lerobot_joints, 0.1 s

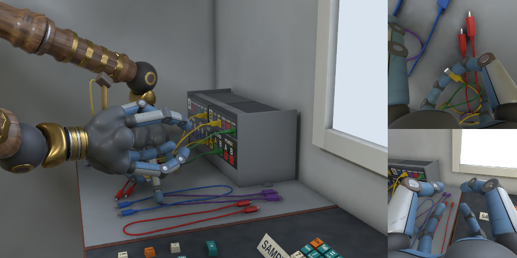R joints 78 88 -139 131 -58 -55 -97, 640 -303 1011, 96 25 -9, 12 -70 -70, 55, tips 0 -37 179, 37 0 179, 0 37 179, -37 0 179. L joints -70 85 114 94 -83 -66 -24, 627 -23 818, 0 0 -100, -100 -5 0, 8, tips 0 13 162, 128 0 172, 0 -14 162, -130 0 170. Torso joints 346. Base. Camera 460 -1056 1209, 27 93 -23, 96 -29 -3
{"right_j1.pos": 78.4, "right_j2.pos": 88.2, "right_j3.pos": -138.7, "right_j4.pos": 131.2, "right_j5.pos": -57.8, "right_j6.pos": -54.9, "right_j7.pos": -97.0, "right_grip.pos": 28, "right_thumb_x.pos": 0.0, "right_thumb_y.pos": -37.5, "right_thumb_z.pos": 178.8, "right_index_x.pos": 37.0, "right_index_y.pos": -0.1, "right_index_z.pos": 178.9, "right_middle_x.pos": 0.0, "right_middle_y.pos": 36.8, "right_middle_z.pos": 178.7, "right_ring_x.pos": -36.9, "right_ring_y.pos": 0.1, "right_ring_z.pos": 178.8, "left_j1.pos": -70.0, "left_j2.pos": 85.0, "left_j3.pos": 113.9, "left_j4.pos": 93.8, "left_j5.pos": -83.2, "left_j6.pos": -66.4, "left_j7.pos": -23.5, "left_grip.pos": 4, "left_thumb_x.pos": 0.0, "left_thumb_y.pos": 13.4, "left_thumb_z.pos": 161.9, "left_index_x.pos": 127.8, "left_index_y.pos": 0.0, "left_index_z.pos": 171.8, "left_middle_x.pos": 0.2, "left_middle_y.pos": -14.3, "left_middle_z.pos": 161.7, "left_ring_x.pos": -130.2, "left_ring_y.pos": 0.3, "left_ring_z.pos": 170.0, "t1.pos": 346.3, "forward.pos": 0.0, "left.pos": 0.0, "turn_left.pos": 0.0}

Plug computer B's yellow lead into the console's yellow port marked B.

{"right_j1.pos": 78.4, "right_j2.pos": 88.4, "right_j3.pos": -138.6, "right_j4.pos": 131.4, "right_j5.pos": -57.6, "right_j6.pos": -54.9, "right_j7.pos": -97.1, "right_grip.pos": 28, "right_thumb_x.pos": 0.0, "right_thumb_y.pos": -37.6, "right_thumb_z.pos": 178.8, "right_index_x.pos": 36.7, "right_index_y.pos": 0.0, "right_index_z.pos": 179.0, "right_middle_x.pos": 0.0, "right_middle_y.pos": 36.6, "right_middle_z.pos": 178.7, "right_ring_x.pos": -36.8, "right_ring_y.pos": 0.1, "right_ring_z.pos": 178.9, "left_j1.pos": -71.0, "left_j2.pos": 86.4, "left_j3.pos": 113.0, "left_j4.pos": 93.4, "left_j5.pos": -84.9, "left_j6.pos": -67.2, "left_j7.pos": -18.3, "left_grip.pos": 0, "left_thumb_x.pos": 0.0, "left_thumb_y.pos": -1.8, "left_thumb_z.pos": 149.3, "left_index_x.pos": 129.9, "left_index_y.pos": 0.0, "left_index_z.pos": 170.2, "left_middle_x.pos": 0.2, "left_middle_y.pos": 9.5, "left_middle_z.pos": 142.2, "left_ring_x.pos": -124.2, "left_ring_y.pos": 0.3, "left_ring_z.pos": 173.0, "t1.pos": 344.4, "forward.pos": 0.1, "left.pos": -0.1, "turn_left.pos": 0.0}
